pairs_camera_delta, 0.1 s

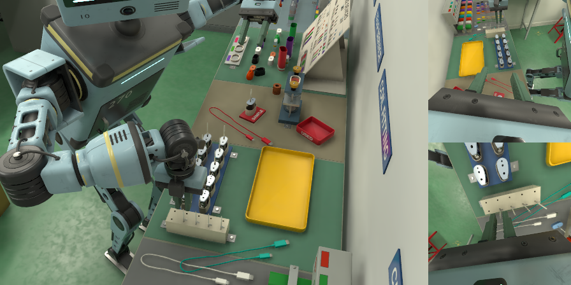R -75 150 1034, 0 74 68, 97 16 -18, 14. L 108 -300 1258, -29 95 -13, -84 -19 51, 50. Base. Camera 1720, 0 -74 -67

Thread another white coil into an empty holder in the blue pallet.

R: position x=+0 y=+13 z=+12 | L: position x=+0 y=+0 z=+0 | base forward=+0 left=+0 turn_left=+0.0
